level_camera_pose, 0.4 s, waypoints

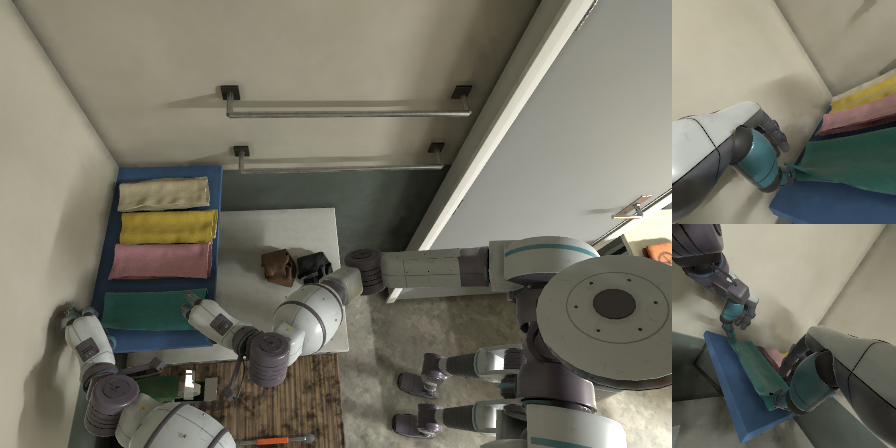R -255 987 277, -45 82 34, -65 -57 51, 25, tips 22 35 154, 30 81 154, 6 81 154. L -486 988 250, -37 83 42, 54 56 -62, 26, tips 21 -35 153, 30 -81 154, 6 -81 154. Base. Camera 2227, 7 87 48, 100 -8 0
R436747319455582534435443551025t500500500i500500500m500500500 L378747312463583542554556438026t500500500i500500500m500500500 B500500500

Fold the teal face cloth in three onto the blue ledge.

R441746315455582535435443551025i500501500m500501500 L379746308463583542555556438026i500499500m500499500
